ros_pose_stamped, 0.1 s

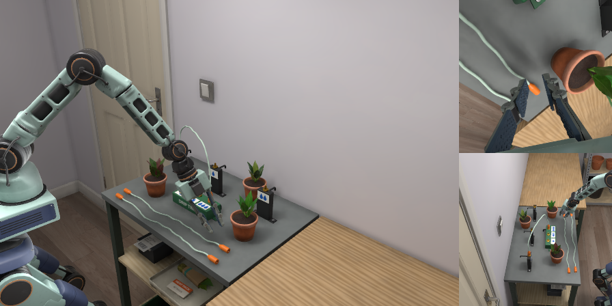R 480 -413 72, 23 -39 -89, 92 -23 33, 30. Camera -211 -1222 827, 62 66 -42, 73 -68 0
pose: {position: {x: 0.4801, y: -0.4128, z: 0.0723}, orientation: {x: 0.782, y: 0.579, z: -0.023, w: 0.229}}
gripper: {position: 0.0297}

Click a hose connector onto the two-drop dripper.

pose: {position: {x: 0.4734, y: -0.4383, z: 0.0633}, orientation: {x: 0.746, y: 0.623, z: -0.077, w: 0.223}}
